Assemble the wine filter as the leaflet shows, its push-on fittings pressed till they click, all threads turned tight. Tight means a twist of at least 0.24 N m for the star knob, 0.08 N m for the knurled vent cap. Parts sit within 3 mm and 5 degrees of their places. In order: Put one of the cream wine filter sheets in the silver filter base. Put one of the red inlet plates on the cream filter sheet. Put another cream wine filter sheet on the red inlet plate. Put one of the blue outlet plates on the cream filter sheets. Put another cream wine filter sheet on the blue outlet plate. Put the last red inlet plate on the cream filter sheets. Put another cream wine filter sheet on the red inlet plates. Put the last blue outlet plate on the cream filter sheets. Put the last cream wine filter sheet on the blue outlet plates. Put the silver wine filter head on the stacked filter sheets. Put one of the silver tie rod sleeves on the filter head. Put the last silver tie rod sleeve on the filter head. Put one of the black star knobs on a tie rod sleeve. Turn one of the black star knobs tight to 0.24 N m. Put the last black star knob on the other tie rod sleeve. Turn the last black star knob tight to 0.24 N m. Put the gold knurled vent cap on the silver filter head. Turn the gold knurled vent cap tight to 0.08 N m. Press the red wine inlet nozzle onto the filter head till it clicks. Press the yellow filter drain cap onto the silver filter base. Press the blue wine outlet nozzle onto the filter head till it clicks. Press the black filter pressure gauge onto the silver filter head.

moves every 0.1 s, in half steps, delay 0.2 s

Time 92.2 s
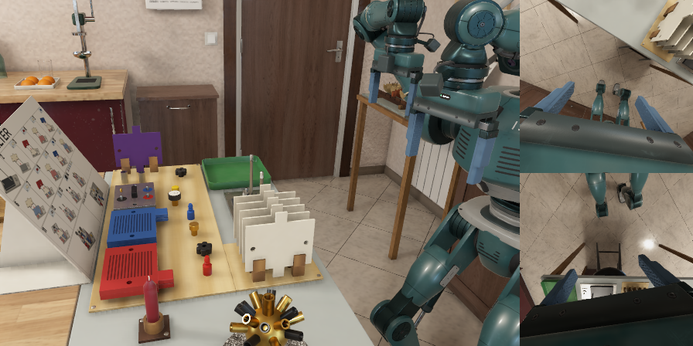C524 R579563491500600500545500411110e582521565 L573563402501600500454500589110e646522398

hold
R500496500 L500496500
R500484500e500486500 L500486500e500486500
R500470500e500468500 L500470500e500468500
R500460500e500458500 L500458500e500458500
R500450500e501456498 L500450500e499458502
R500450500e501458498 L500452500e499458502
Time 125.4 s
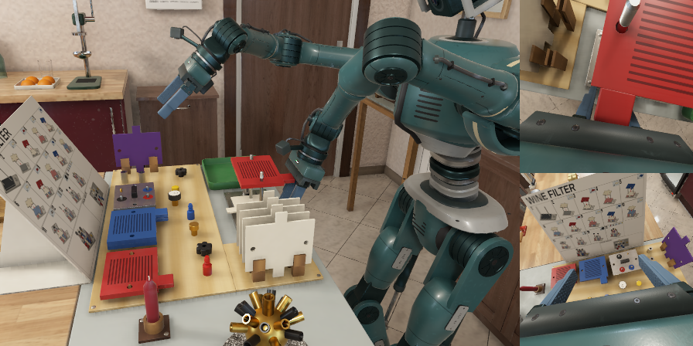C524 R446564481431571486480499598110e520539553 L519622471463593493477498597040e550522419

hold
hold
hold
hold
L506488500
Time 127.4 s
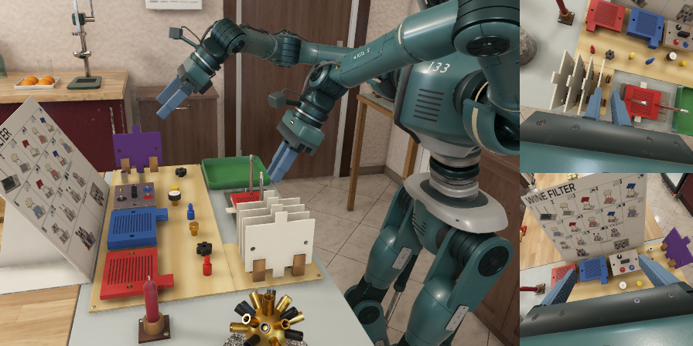C524 R446564481431571486480499598110e520539553 L508586440453588490478500598018e573505391

hold
hold
hold
hold
hold
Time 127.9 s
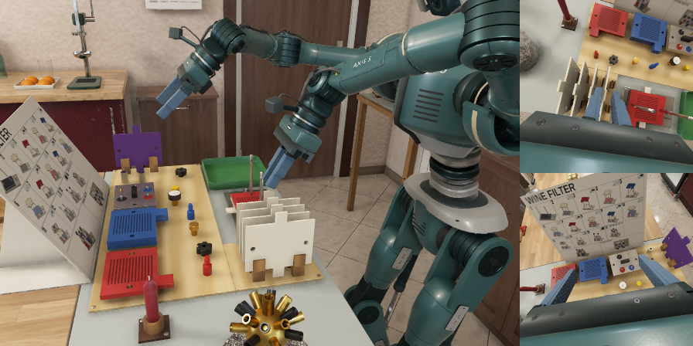C524 R446564481431571486480499598110e520539553 L506588437452587489478500598018e573509388

L499510502
L499518502498500499500
L500526500
L500528500e488522493
L500526500e489530489
L500520500e493524491
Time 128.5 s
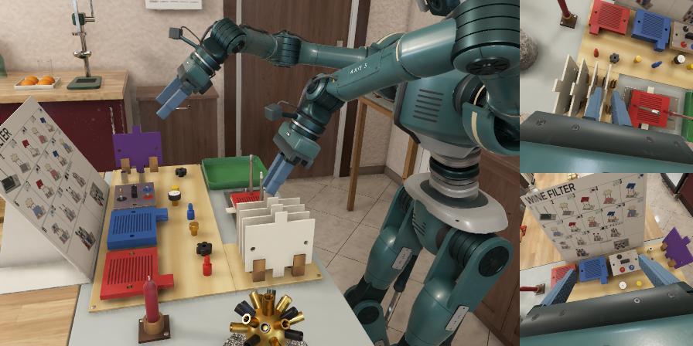C524 R446564481431571486480499598110e520539553 L506592437452587488478501598018e572510389

Le496514494
L500502500
hold
L500502500500500500482
hold
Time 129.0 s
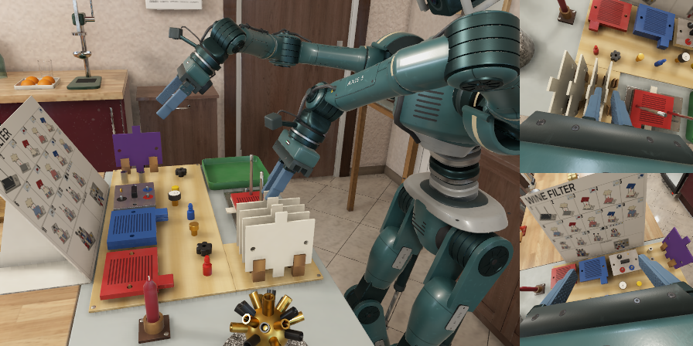C524 R446564481431571486480499598110e520539553 L506596437452587488478501598018e570515387

hold
hold
hold
hold
L500482500
L500460500
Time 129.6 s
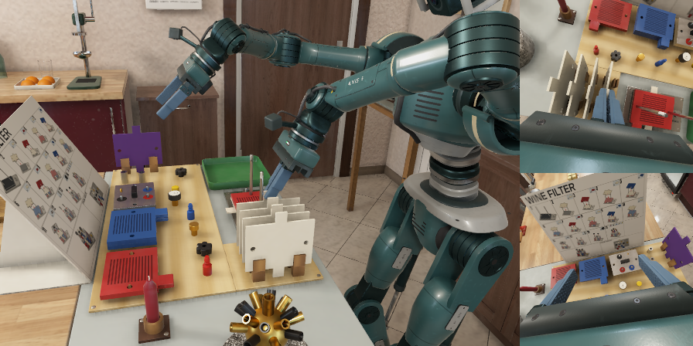C524 R446564481431571486480499598110e520539553 L506596437452587488478501598003e570515387

L502430501499504502500
L501404503498510506500e539460493
L499388504493528512500e552458486
L494382504486546520500e559470475
L494386504479556528500e560482471
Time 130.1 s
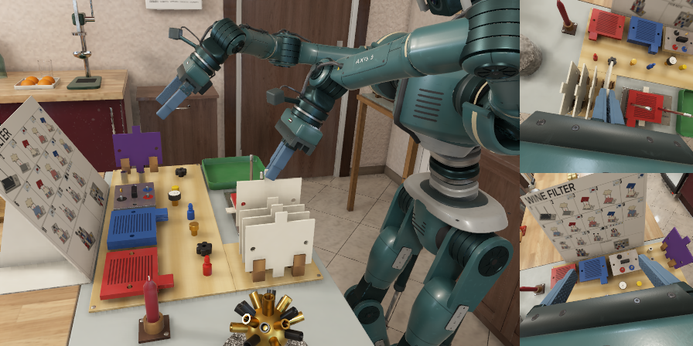C524 R446564481431571486480499598110e520539553 L506581437450586489482501598003e575509386

L496398509472562534500e558490471
L497436525465562540500
L500484539460558543500
L505532553458550542500
L510562564459544540500e447548499
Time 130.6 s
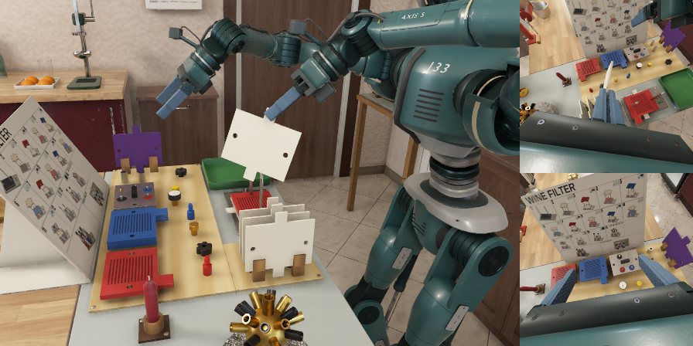C524 R446564481431571486480499598110e520539553 L505554441426567505530526592003e590505379

L513574573458540542500e418586501
L514576576456538548500e407592520
L515580578453532551500
L517582584450528554500
L519578584448524557500
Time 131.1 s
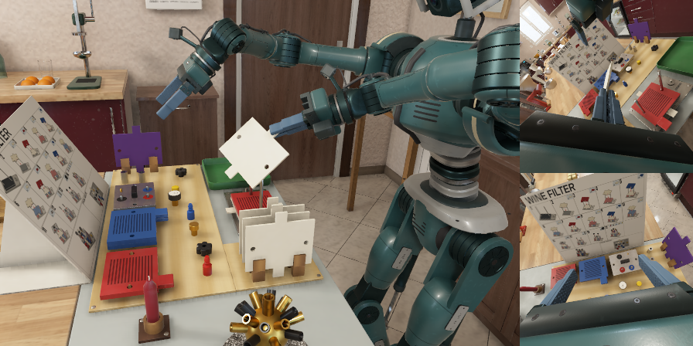C524 R446564481431571486480499598110e520539553 L509572460408534520539577550003e568525384

L518572575448518559500e424616589
Re500504500 L516556560455510551500e458620559
L513538539467504537500e482590536
L509520523480502520500e494548521
L503510510e500522504
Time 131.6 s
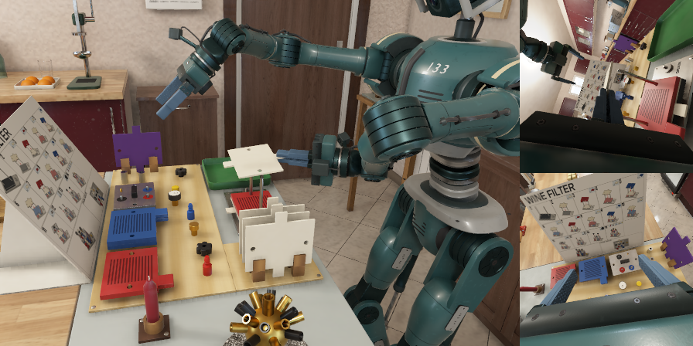C524 R446564481431571486480499598110e520539553 L513590479404500528501600506003e551548403

L499502502499500502500e501506498
hold
hold
hold
L501502498499500502500
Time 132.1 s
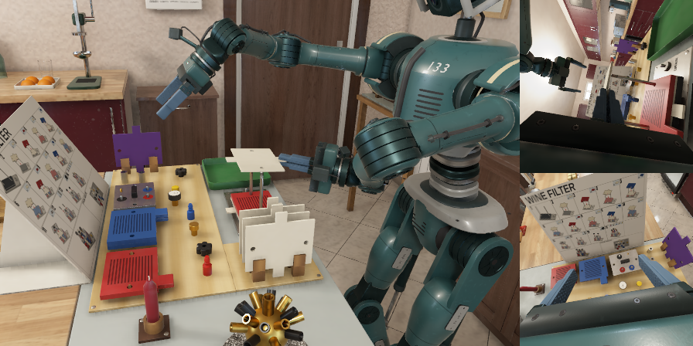C524 R446564481431571486480499598110e520540553 L515593482405493529492600498003e551555405

L501506498499500504500e505516493
L501512498497500503500e508524490
L500516500e510530491
L500520500e509528493
L500524500e509528493
